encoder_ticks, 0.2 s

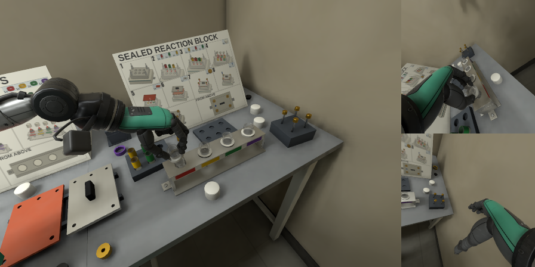R joints 116 48 -61 103 -102 101 -134, 530 -169 306, 0 1 -100, 100 9 0, 96, tips 15 -12 123, 21 106 124, 4 106 125, -13 107 122, -28 104 102. L joints 92 105 -71 142 103 -44 -6, 405 230 114, 14 -13 -98, -73 65 -19, 21, tips 15 -28 124, 24 -64 126, 6 -65 125, -11 -43 56, -22 -42 51. Torso joints 160. Base. Head 24 27. Camera 187 37 389, 68 36 -64, 40 -91 -10
3365,2591,1358,3223,887,3196,528,96,15,-12,123,21,106,124,4,106,125,-13,107,122,-28,104,102,3094,3241,1242,3659,3217,1542,1979,21,15,-28,124,24,-64,126,6,-65,125,-11,-43,56,-22,-42,51,160,0,0,2048,2322,2360

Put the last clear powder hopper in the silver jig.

3365,2591,1358,3224,887,3197,528,96,15,-12,123,21,106,124,4,106,125,-13,107,122,-28,104,102,3096,3253,1241,3661,3229,1542,1966,5,16,-43,120,23,-55,123,6,-59,122,-11,-44,55,-21,-42,51,160,0,0,2048,2322,2360
